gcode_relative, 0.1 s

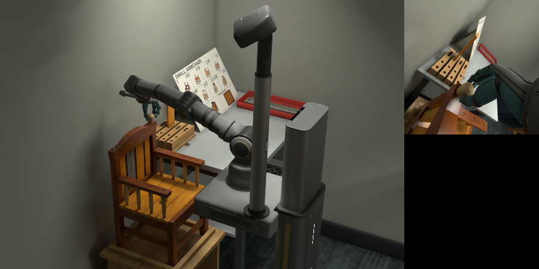R 609 -197 527, 0 -1 -100, -14 -99 1, 31, tips 13 18 105, 18 61 106, 3 61 106. Base. Camera -818 1865 1782, 44 -77 -47, -87 -50 0

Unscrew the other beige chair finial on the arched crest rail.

G91 G1 X0.0 Y0.0 Z0.0 A0.0 B0.0 C0.2 S21.7
M100 (thumb) 0.1 2.9 0.0
M100 (index) 0.0 -2.9 0.0
M100 (middle) 0.0 -3.0 0.0
